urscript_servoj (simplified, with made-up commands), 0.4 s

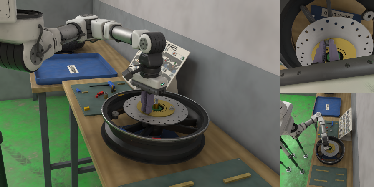R joints -52 93 85 128 85 92 81, 610 -78 137, 1 0 -100, -40 92 -1, 11. Torso joints 648. Base. Camera 249 -801 541, 38 83 -40, 92 -38 8
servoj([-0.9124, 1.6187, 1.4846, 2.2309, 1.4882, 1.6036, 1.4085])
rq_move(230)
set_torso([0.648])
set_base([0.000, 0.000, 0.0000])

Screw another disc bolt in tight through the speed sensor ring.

servoj([-0.9074, 1.5867, 1.5138, 2.2215, 1.5218, 1.6038, 1.5538])
rq_move(255)
set_torso([0.645])
